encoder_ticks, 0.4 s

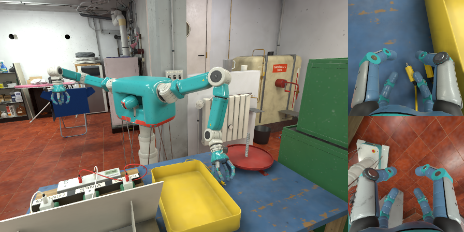R joints 56 93 -33 111 105 -104 158, 377 -435 288, 0 0 -100, -54 -84 0, 48, tips 0 -31 123, 31 0 123, 0 30 123, -30 0 123. L joints 53 118 -130 119 -26 -42 -64, 169 701 34, 45 55 -70, 86 -4 51, 48, tips 0 31 123, 30 0 123, 0 -31 123, -28 0 122. Torso joints 422. Base. Camera 877 995 569, -74 -61 -30, -63 78 -3
2690,3110,1668,3307,3242,868,3850,48,0,-31,123,31,0,123,0,30,123,-30,0,123,2656,3386,567,3401,1747,1573,1321,48,0,31,123,30,0,123,0,-31,123,-28,0,122,422,0,0,2048

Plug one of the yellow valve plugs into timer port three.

2689,3110,1668,3307,3242,868,3849,48,0,-30,123,30,0,123,0,31,123,-30,0,124,2596,3394,620,3408,1743,1576,1329,48,0,30,123,30,0,123,0,-30,123,-33,0,123,423,0,0,2048
